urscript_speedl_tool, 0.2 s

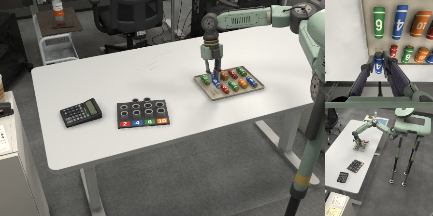R 217 886 1381, 10 96 -26, 93 0 36, 21. Base. Camera 956, -1 61 80, 100 1 0

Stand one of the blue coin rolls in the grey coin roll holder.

speedl(in_tool([-0.008, -0.014, -0.025, 0.00, 0.05, -0.02]), a=5)
rq_move(229)
set_base([0.000, 0.000, 0.00])
